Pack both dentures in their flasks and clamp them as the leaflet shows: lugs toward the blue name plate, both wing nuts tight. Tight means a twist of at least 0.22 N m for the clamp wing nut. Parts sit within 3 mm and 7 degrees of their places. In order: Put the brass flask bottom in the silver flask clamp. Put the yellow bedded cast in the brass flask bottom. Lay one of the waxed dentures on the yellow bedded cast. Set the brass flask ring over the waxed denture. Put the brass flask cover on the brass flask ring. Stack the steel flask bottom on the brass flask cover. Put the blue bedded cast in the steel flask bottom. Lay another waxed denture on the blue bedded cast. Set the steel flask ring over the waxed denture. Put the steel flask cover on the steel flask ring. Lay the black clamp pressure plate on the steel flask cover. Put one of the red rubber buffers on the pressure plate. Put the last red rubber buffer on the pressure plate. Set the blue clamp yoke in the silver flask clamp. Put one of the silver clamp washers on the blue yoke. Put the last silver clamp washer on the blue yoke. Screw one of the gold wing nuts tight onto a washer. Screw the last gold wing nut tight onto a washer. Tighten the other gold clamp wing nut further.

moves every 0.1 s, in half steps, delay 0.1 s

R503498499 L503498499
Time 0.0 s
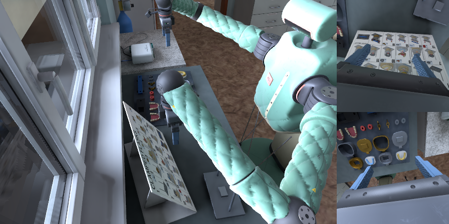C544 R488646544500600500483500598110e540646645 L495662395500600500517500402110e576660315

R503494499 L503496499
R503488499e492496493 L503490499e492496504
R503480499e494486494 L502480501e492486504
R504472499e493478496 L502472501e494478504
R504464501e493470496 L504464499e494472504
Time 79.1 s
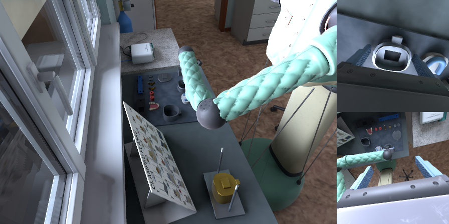C544 R488569545500600500483500598110e539569645 L514715531500600500511500401107e535651407

L503498499500500500460
L503496499500500500490
L503496499500500500490
L503496499500500500490
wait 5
L502466494
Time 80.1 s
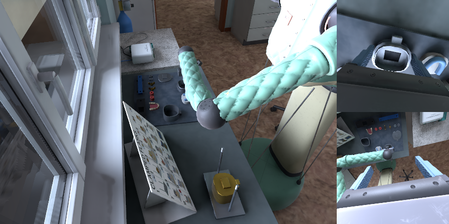C544 R488569545500600500483500598110e539568645 L514715531500600500511500401093e535651407

L503434486
L502418463e488464466
L503428434e495466439
L503450402e508474412
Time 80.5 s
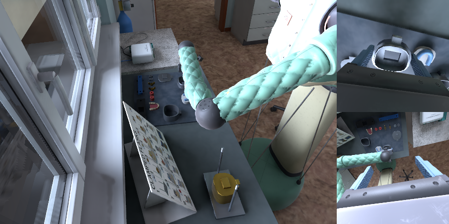C544 R488569545500600500483500598110e539568645 L514703524500600500511500401093e534645399

L505470386e519482399
L506484380e527484393
L506484380500498500500e533482395
L505484377e540480393
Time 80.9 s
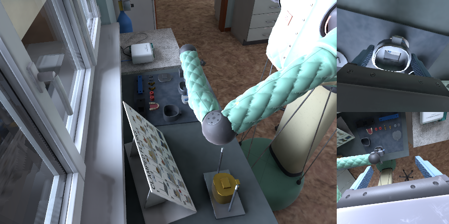C544 R488569544500600500483500598110e539568645 L516699500500600500511500401093e540642376

L505484379e543478396
L506486380e546476399
L505486377e551474399
L506486382500498500500e555474405
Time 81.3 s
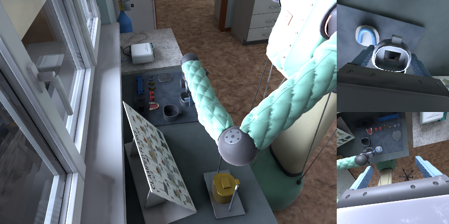C544 R488569545500600500483500598110e540569645 L517697475500600500512500401093e550637354

L506486382e558470408
L506484380
L506484380
L506486382
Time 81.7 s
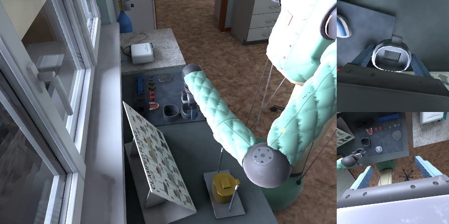C544 R488569545500600500483500598110e540569645 L518695451500600501512500401093e565631334

L506486380499498502500e572464423
L506486380e575462426
L505484379e578462429
L506484382e575464441
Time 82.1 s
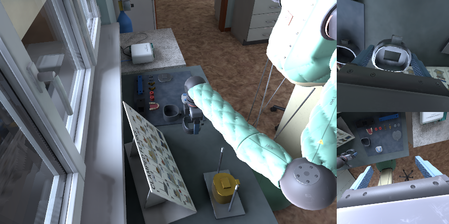C544 R488569545500600500483500598110e540569646 L519694426500600501513501401093e582623318

L506486380498498499500e578466442
L507486378e578466448
L506486380e580466451
L505484384e575466458
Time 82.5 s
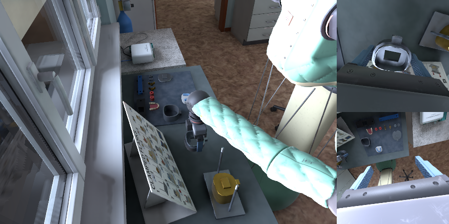C544 R488569544500600500483500598110e540569646 L520692404501600500514500401093e595617308

L506484382e573468463
L506484382499498502500e569470470
L506486380e568468472
L515486387e567470476
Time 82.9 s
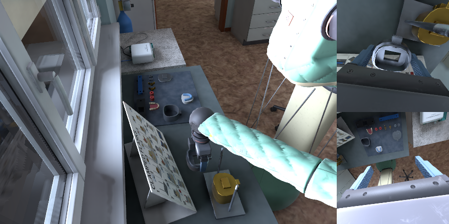C544 R488569544500600500483500598110e540569646 L521690377500600500515500401093e617608298

L524486396e563472481
L553486425
L578488455
L596492486
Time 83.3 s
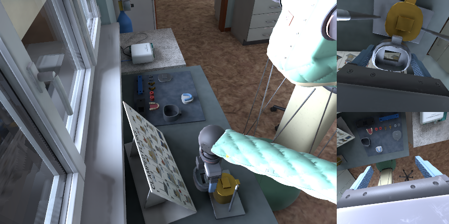C544 R488569544500600500483500598110e540569646 L531689360500600500515500401093e634602294

L591496505
L568510512
L537520508
L515514505
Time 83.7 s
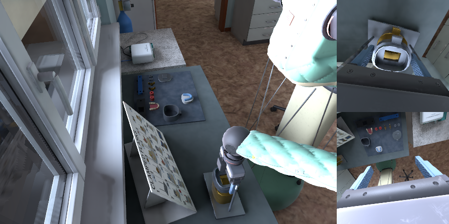C544 R489569544500600500483500598110e540569646 L545692361500600500515500401093e645599292

hold
L501492503500500500500
L501492503
hold
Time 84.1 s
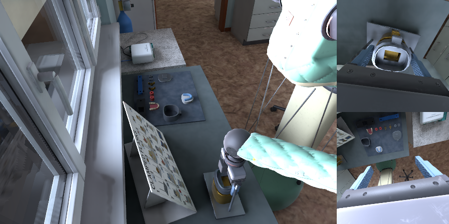C544 R488569544500600500483500598110e540569645 L545693361500600500515500401093e645600292

L501494503
L503498505
L501504504
L501510503
